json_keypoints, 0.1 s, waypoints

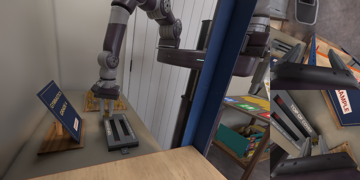R 462 -131 900, 0 0 -100, 76 -65 0, 28. L 269 208 1111, 0 0 -100, 0 100 0, 94. Base. Camera 672 307 1166, -60 -74 -30, -79 60 11
{"right": {"points": [462.0, -130.6, 1019.7, 443.5, -115.5, 899.7, 479.8, -146.7, 899.7]}, "left": {"points": [268.7, 208.3, 1230.9, 269.0, 265.4, 1110.9, 269.1, 151.4, 1110.8]}, "base": [0.0, 0.0, 0.000]}

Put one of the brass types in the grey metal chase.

{"right": {"points": [461.7, -130.7, 1020.8, 450.0, -121.4, 900.8, 472.7, -140.8, 900.8]}, "left": {"points": [269.2, 207.8, 1231.0, 269.1, 264.7, 1111.0, 269.1, 150.7, 1111.0]}}
